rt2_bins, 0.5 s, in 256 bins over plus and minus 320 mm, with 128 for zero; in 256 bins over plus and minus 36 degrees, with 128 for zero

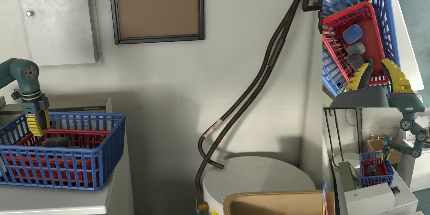R 132 161 469, -1 12 -99, 7 -99 -12, 27. Base. Camera 875 -814 968, -27 90 -36, 96 27 -6

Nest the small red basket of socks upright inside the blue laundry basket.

0 128 128 141 150 130 128 58 128 128 128
